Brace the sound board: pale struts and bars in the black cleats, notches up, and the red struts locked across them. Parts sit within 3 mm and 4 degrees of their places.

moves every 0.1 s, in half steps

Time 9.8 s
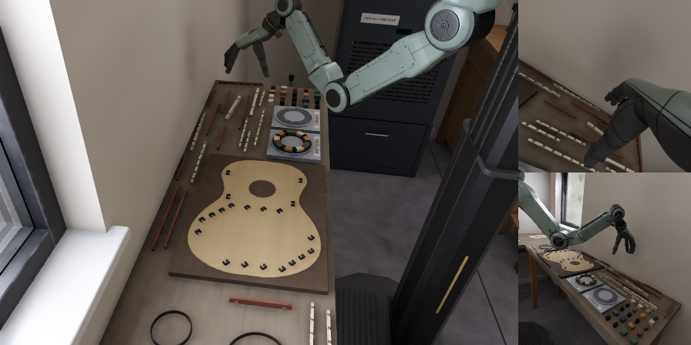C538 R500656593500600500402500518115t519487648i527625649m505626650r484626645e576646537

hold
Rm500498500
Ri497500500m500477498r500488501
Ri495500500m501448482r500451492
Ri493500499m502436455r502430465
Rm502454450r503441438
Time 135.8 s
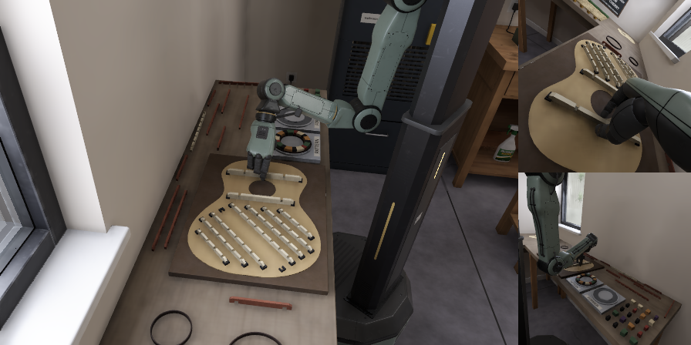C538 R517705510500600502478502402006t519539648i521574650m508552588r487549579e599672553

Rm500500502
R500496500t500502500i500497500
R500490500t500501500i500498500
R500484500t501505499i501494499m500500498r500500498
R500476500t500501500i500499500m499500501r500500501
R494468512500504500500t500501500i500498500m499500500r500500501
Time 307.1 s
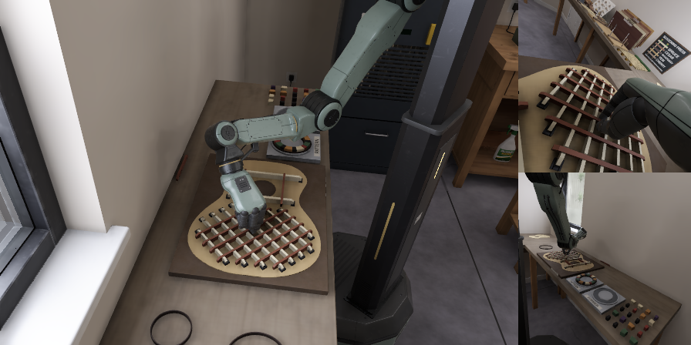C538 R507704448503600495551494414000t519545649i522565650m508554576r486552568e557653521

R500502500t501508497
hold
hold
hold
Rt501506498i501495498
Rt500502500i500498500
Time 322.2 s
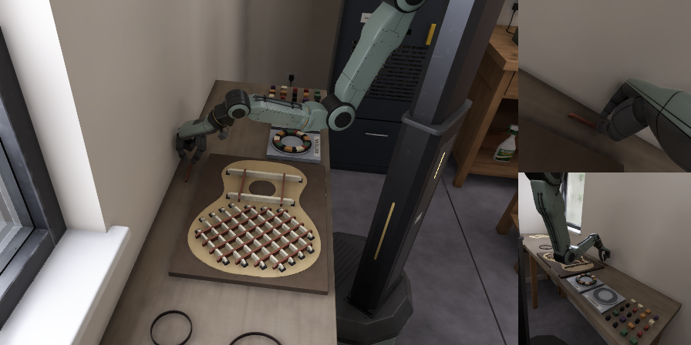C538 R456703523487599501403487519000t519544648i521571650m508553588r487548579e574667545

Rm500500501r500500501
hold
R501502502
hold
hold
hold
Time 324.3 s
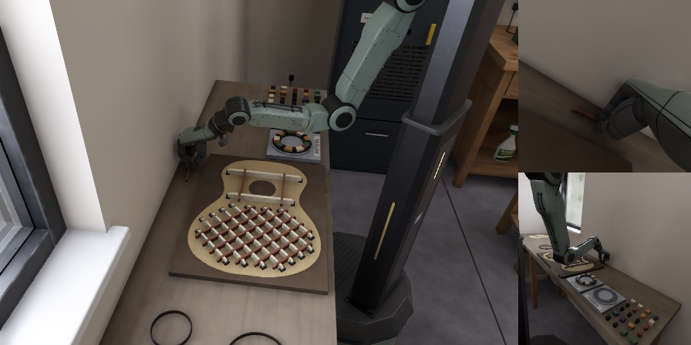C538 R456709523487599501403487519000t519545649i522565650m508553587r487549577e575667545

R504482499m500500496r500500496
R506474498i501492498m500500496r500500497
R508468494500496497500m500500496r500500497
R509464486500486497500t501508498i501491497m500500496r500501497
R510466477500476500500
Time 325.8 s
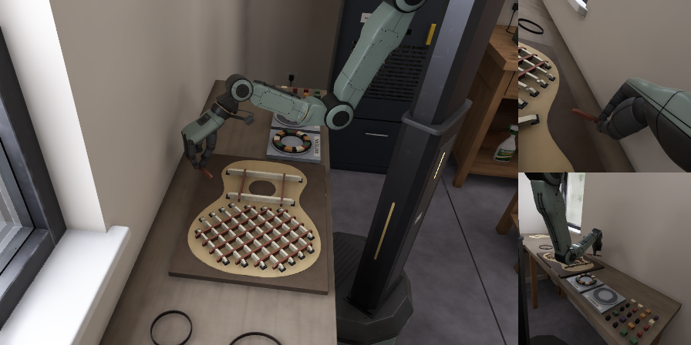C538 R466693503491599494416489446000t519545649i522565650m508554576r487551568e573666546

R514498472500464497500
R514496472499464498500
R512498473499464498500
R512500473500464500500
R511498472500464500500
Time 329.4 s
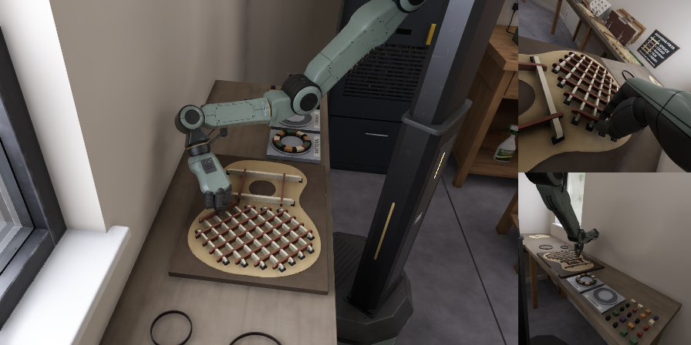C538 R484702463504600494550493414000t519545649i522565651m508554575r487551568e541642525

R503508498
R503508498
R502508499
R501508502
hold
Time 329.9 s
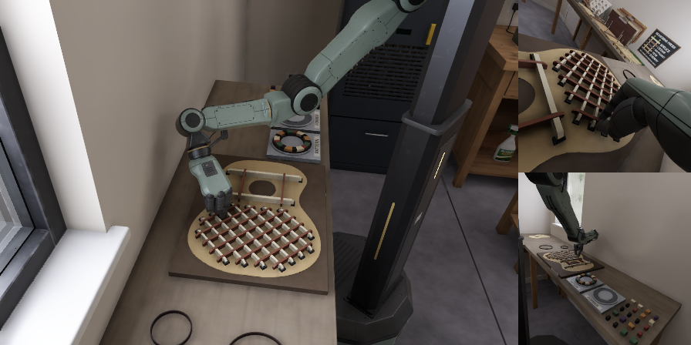C538 R484704463504600494550493414000t519545649i522565651m508554575r487551568e541642525

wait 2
Rt501504499i501496499
Rt501500500i500499500
Rt500499500i500501500
R500500500t500499500
Rt500499500i500501500
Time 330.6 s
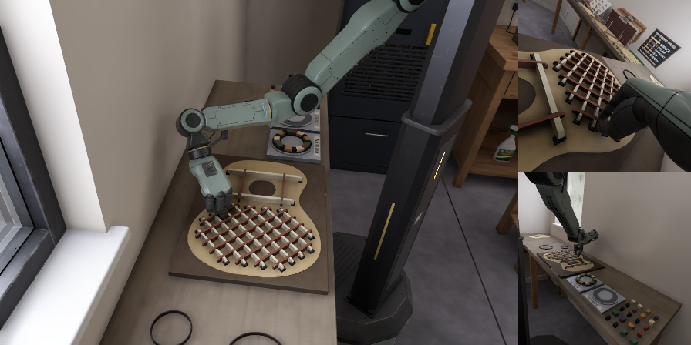C538 R485704463504600494550493414000t519544649i522567651m508554576r487551568e541642525

Rt500499500i500501500
Rt500495499i499505499m500500501r500500501
Rt500494499i499506499m500500502r500498505
Rt501496500i500505500m500499509r500499506
Rt501500500i500502500m500499506r500499506
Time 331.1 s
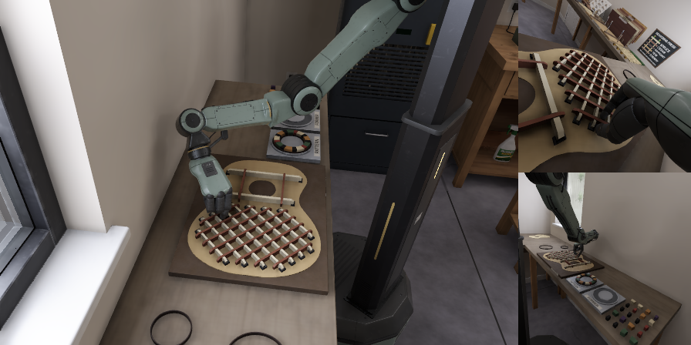C538 R484704463504600494550493414006t519538649i521572650m508553579r487550572e541642525

R500492500m500499509r500499506
R500480500t500502500m500500506r500499506
R500466500m500500506r500499504
R501452502
R501452502
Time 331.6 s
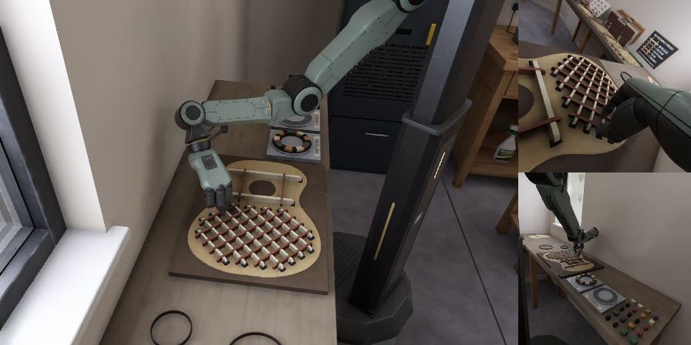C538 R484697463504600494550493414003t519540649i521572650m508552589r487549579e541643525

R500464500
R500480500
hold
hold
hold
hold
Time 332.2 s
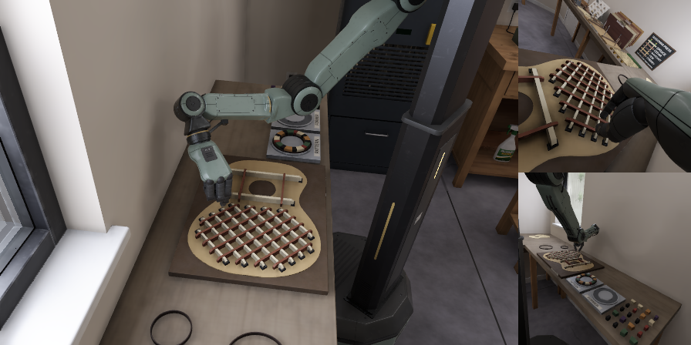C538 R484692463504600494550493414003t519540649i521572650m508552590r487549579e541642525

R502480496t500496500i499503500
R504460489t500493500i499507500
R514446472t500490500i499510500
R524442449t500489500i499511500
R532452430t500489500i499511500
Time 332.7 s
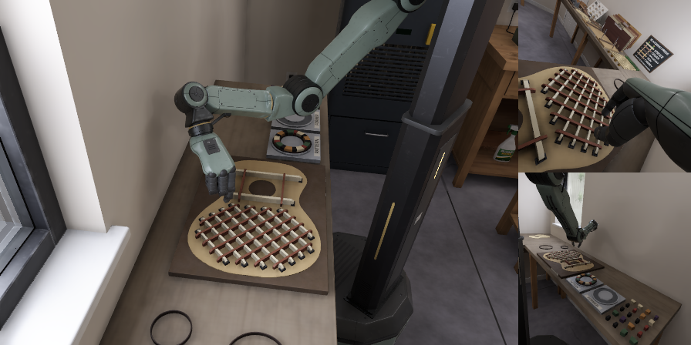C538 R487681456504600494550493414018t519530649i520582650m508552590r487549579e541641521

R538468421t500489500i499511500
R536484425t500489500i499511500
R530494437t500488500i500511500
R522500456t500488500i500511500
R514500472t500488500i500511500
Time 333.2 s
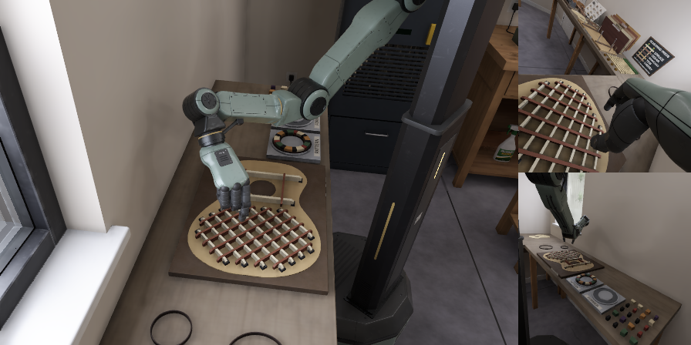C538 R496677438504600494550493414044t519513649i519600650m508552590r487549579e544639512

R505498486t500489500i500511500
R502500496t500489500i500511500
Rt500489500i500511500
Rt500489500i500510500
Rt500490499i500509499
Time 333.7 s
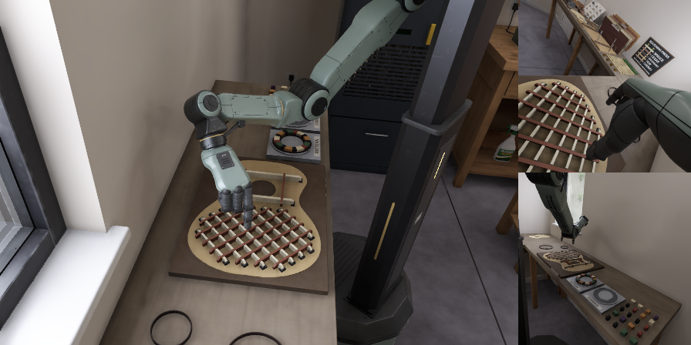C538 R497677436504600494550493414072t519495649i519619650m508552590r487549579e544638511

Rt500492498i500506498
hold
hold
hold
hold
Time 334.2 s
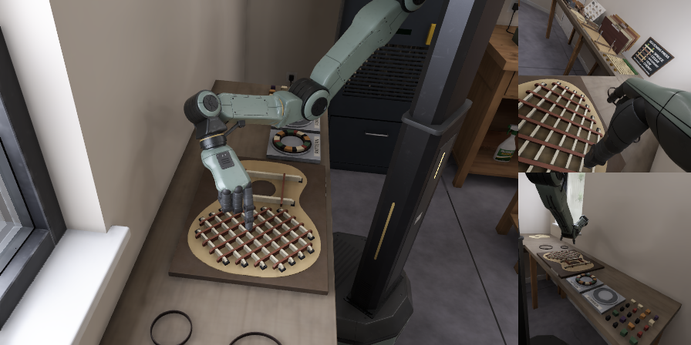C538 R497677436504600494550493414083t519487647i519624648m508552590r487549579e544638511

hold
hold
hold
hold
hold
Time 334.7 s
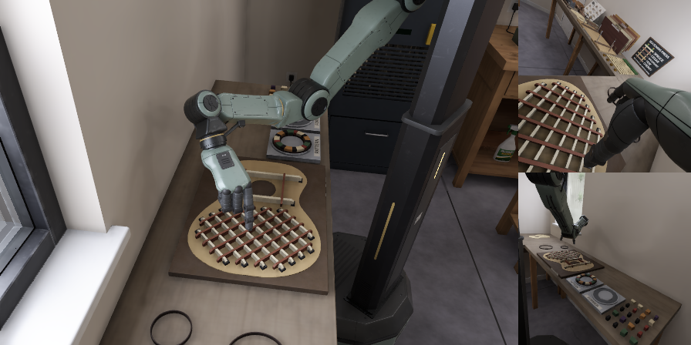C538 R497677436504600494550493414083t519487647i519625648m508552590r487549579e544638511

hold
hold
hold
hold
hold
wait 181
done
